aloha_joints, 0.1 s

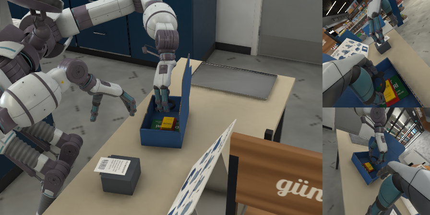R joints 150 87 -94 139 89 -69 28, 536 -289 184, 0 0 -100, 89 46 0, 119, tips 21 -14 152, 30 130 153, 6 130 155. L joints 140 27 -98 100 111 -48 -25, 708 -126 135, 11 -2 -99, 0 100 -2, 64, tips 21 -15 153, 30 -99 155, 6 -100 154. Torso joints 275. Base. Camera 961 -1508 1084, -16 81 -57, 99 16 -4
[2.437, 0.478, -1.714, 1.740, 1.931, -0.843, -0.432, 0.54, 0.021, -0.015, 0.153, 0.030, -0.099, 0.155, 0.006, -0.100, 0.154, 2.617, 1.511, -1.639, 2.419, 1.556, -1.200, 0.488, 1.00, 0.021, -0.014, 0.152, 0.030, 0.130, 0.153, 0.006, 0.130, 0.155, 0.275, 0.000, 0.000, 0.000]

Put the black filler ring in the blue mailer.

[2.415, 0.476, -1.721, 1.739, 1.911, -0.826, -0.434, 0.42, 0.021, -0.028, 0.152, 0.029, -0.092, 0.154, 0.005, -0.094, 0.154, 2.617, 1.510, -1.639, 2.418, 1.556, -1.199, 0.489, 1.00, 0.021, -0.014, 0.152, 0.030, 0.130, 0.154, 0.005, 0.130, 0.155, 0.275, 0.000, 0.000, 0.000]
